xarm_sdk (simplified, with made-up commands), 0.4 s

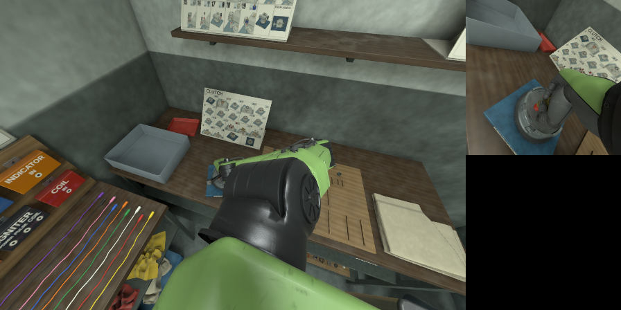R 299 -407 94, 2 -2 -100, 69 -72 3, 4, tips 18 33 107, 18 61 108, 6 43 74, -10 40 66. Base. Head -66 52. Camera 80 -69 767, 25 -56 -79, -91 -41 0
arm.set_servo_cartesian([299.0, -407.0, 94.2, 178.3, -0.1, 43.9])
arm.set_gripper_position(40)
arm.move_thumb(17.8, 32.7, 106.7)
arm.move_index(17.9, 61.3, 108.2)
arm.move_middle(6.5, 43.0, 74.0)
arm.move_ring(-10.1, 40.4, 65.7)
base.move(0.0, 0.0, 0.0)
head.move(-66.0, 52.1)

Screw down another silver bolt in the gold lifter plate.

arm.set_servo_cartesian([300.2, -405.9, 92.8, 178.7, -0.4, 59.9])
arm.set_gripper_position(42)
arm.move_thumb(17.8, 32.1, 105.9)
arm.move_index(17.8, 61.2, 108.1)
arm.move_middle(6.4, 43.1, 74.3)
arm.move_ring(-10.1, 39.8, 65.7)
